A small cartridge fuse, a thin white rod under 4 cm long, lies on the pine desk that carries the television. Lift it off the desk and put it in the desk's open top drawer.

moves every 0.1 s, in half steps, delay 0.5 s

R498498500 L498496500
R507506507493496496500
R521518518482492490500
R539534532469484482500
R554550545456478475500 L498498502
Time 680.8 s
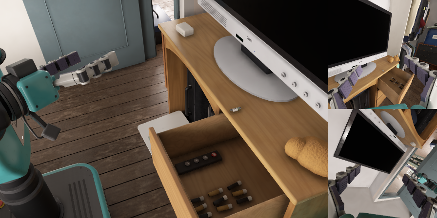C542 R464582375565507575427534560116e375509378 L466592481590507456460470413116e361512477

R565560554449474472500
R570564557443474470500
R570564559441474470500
R570564557441474470500
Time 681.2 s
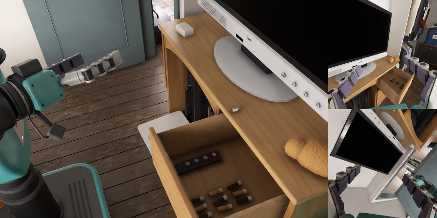C542 R467584376564510577427540556116e376509377 L466592481590507456460470413116e361512477

R570566557441474468500
R570566557443474468500 L498498500
R570566557441474468500
R570564557441474470485
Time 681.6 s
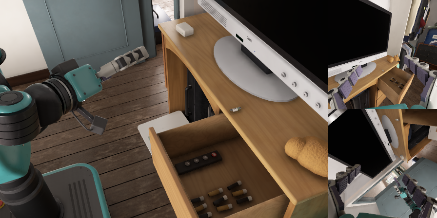C542 R478595385555523581429564530116e385510372 L466592481590507456460470413116e361512477

R573564555441474470500
R573564555441474470470
R573564555443474468500
R573564555443474468472
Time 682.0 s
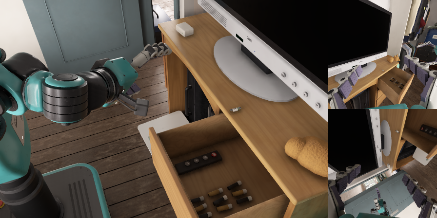C542 R490606395548540578441581495116e394512371 L466592481590507456460470413116e361512477

R573564555441474468500
R573564553441474468480
R572566551441474468500
R570568550441472468481
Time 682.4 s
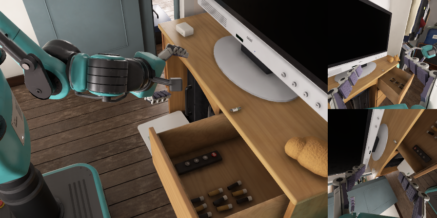C542 R503618405545557569460582459087e402514374 L466592481590507456460470413116e361512477

R570570548441474468500
R568572546443474468500
R567576544443474468500
R564580539443474468500
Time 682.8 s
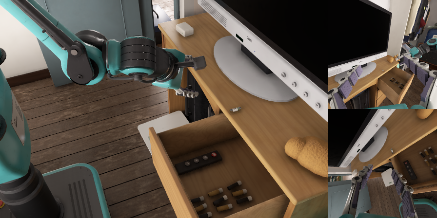C542 R515630414547569555483568429055e411518379 L466592481590507456460470413116e361512477

R555578531445474471500
R544572523452478474500
R530558512463484480500
R517542505474488487500
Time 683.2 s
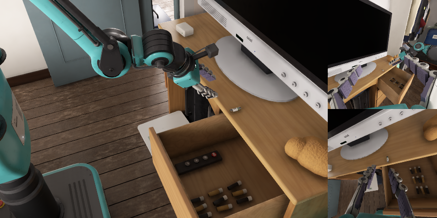C542 R527642422553576539506542409041e422524387 L466592481590507456460470413116e361512477

R510524502483492493500
hold
R500502500
L498496500
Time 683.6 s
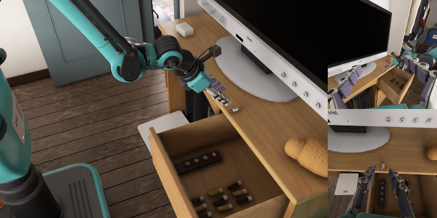C542 R537656428561576524525510404041e433534395 L466592482590507456460470413116e361512477

hold
hold
hold
hold
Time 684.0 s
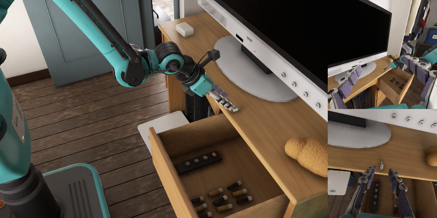C542 R539661428563575519529500404041e437540399 L466592481590507456460470413116e361512477

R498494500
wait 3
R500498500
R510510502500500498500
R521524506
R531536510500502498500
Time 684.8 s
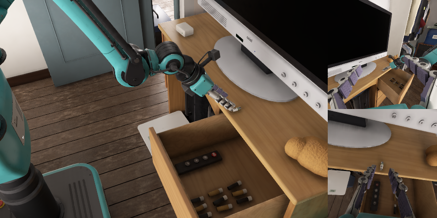C542 R539661428563575519529500404041e437540399 L466592481590507456460470413116e361512477

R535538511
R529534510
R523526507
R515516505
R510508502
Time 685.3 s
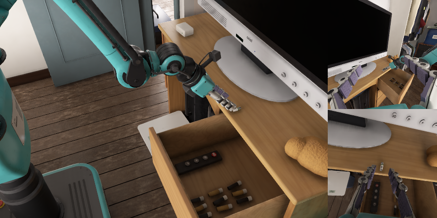C542 R540662429564575519529500404041e439542399 L466592481590507456460470413116e361512477

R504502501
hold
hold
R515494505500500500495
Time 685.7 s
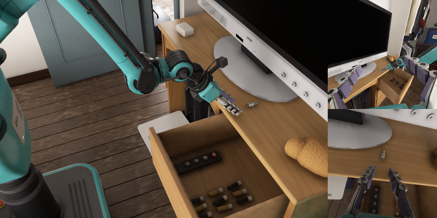C542 R546669431564574519528500404041e444548401 L466592482590507456460470413116e361512477

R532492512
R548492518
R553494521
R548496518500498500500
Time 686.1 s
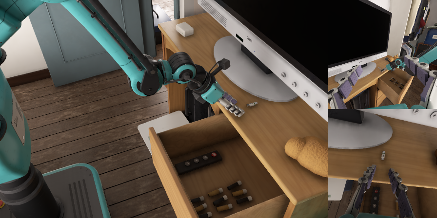C542 R547670431564574519528500404041e445550401 L466592481590507456460470413116e361512477

R536498515
R523500509
R511502504
hold
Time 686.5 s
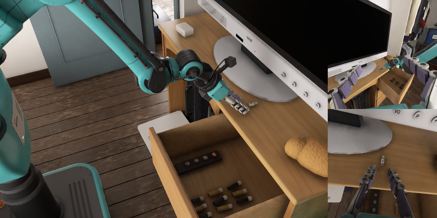C542 R553670433564575519528500404036e446552402 L466592482590507456460470413116e361512477

R500500500
hold
hold
R500498500502500500491
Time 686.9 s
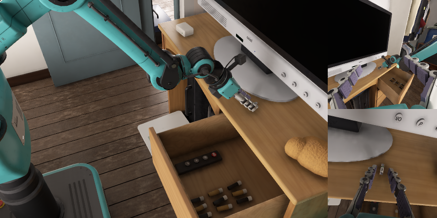C542 R559670435563575519529500404036e447555402 L466592481590507456460470413116e361512477

R500500500500500500465
hold
R498500500500500500500
hold
hold
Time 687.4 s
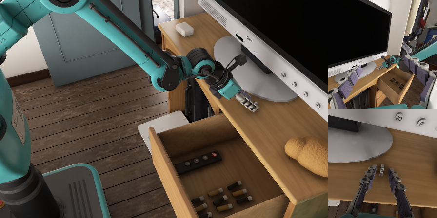C542 R559671436564575519529500404036e448556403 L466592482590507456460470413116e361512477

hold
R498496500
R498486500
R498474500
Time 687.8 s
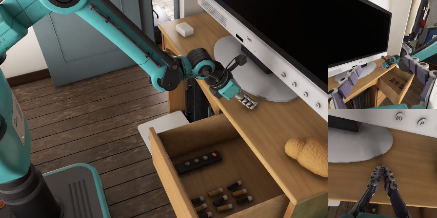C542 R559671436564575519529500404009e448556403 L466592482590507456460470413116e361512477

R495452495
R491436492
R487432485
R483440484
R486460487
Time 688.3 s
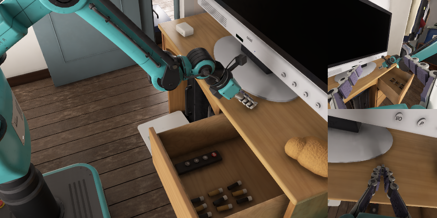C542 R559670436564575520529500404009e448556402 L466592482590507456460470413116e361512477

R491478492
hold
hold
hold
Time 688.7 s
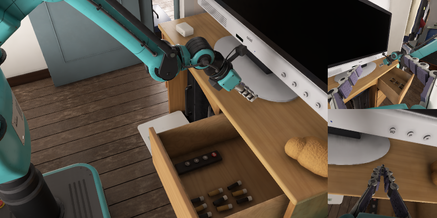C542 R558661434563575519529500404009e444549401 L466592481590507456460470413116e361512477

hold
R478500479500510500500
R456502457500522500500
R428508431500534500500
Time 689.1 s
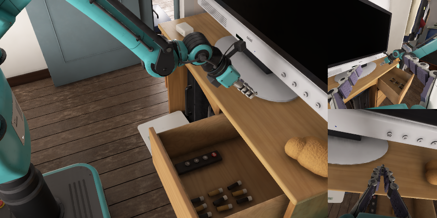C542 R557657433564575520529500404009e442545400 L466592482590507456460470413116e361512477

R411514413498542500500
R403526403498548502500
R404540406499548504500
R420562421499546514500
R438584441501540525500
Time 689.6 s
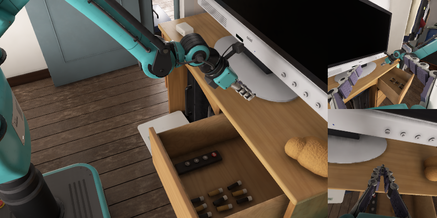C542 R554658430564575517525500403009e441544399 L466592482590507456460470413116e361512477

R459604461504538533500
R472616474507536538500
R481624484509534538500
R485628491511530539500
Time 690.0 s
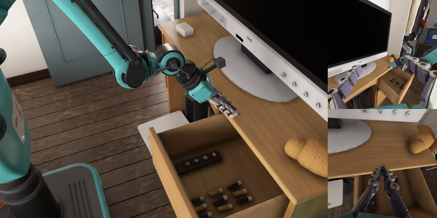C542 R539662415567575500500500400009e438540399 L466592481590507456460470413116e361512477

R491634496512524533500
R494634499511518527500
R496626499
R496610499504504509500
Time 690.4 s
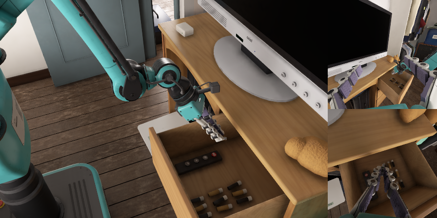C542 R531678407553584488477500403009e444548400 L466592482590507456460470413116e361512477

R496586499
R498562500
R498540500
R498524500
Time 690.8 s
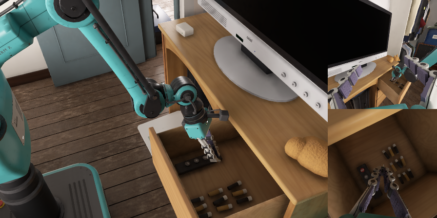C542 R529701406533593487462500407009e453566401 L466592481590507456460470413116e361512477

R498512500
hold
hold
hold
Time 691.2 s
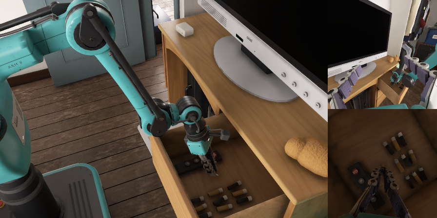C542 R529718406529595488461500408009e457580401 L466592481590507456460470413116e361512477

R500502500500500502523
hold
hold
hold
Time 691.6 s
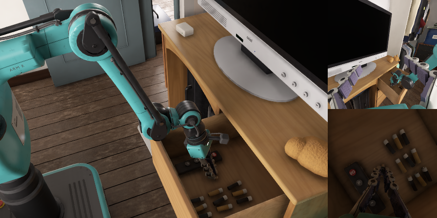C542 R529721406530595488461500408009e458584401 L466592482590507456460470413116e361512477

R498494500
hold
R498486500
R498472500
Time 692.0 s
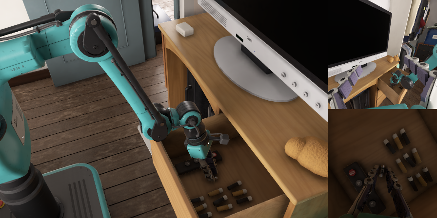C542 R529722406529595487461500408032e458584401 L466592482590507456460470413116e361512477

R498446500
R498420500
R498394500
R498374500
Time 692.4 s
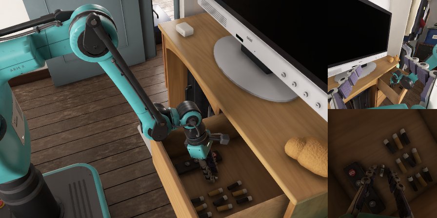C542 R529722406529595487461500408032e458584401 L466592481590507456460470413116e361512477

R498362500500500498540
R498356500500500498540
R500354500500500498540
R500352500500500500540
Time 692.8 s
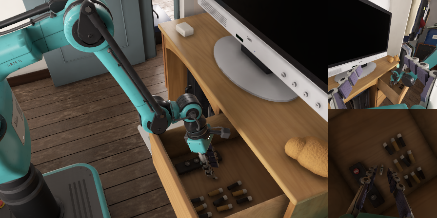C542 R529713406529595487461500408032e457577401 L466592481590507456460470413116e361512477

R500362500500500500540
R498378500500500500537
R498410500
R498446500
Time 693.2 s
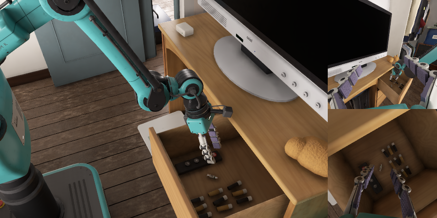C542 R529690406529595488461500408065e450559399 L466592481590507456460470413116e361512477

hold
hold
hold
hold
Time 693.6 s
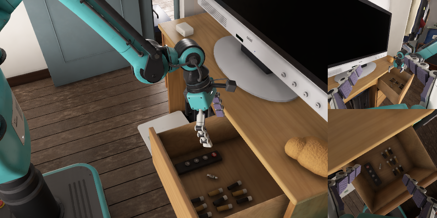C542 R529668406529595488461500408116e440542397 L466592481590507456460470413116e361512477

hold
hold
hold
hold
